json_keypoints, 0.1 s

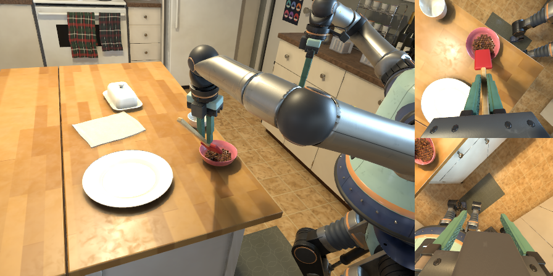R 332 -211 1083, 0 0 -100, 0 -100 0, 80. L 528 154 993, -3 -21 -98, -99 10 1, 13. Camera 309 796 1427, 27 -80 -54, -92 -37 9
{"right": {"points": [332.3, -210.9, 1202.5, 332.5, -160.7, 1082.6, 332.3, -260.7, 1082.4]}, "left": {"points": [532.0, 179.1, 1110.7, 512.1, 156.1, 993.5, 544.7, 152.6, 993.2]}}

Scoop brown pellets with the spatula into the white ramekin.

{"right": {"points": [332.2, -211.2, 1202.4, 332.4, -161.0, 1082.5, 332.3, -261.0, 1082.3]}, "left": {"points": [529.9, 172.6, 1099.0, 516.4, 150.3, 981.5, 536.3, 148.2, 981.3]}}
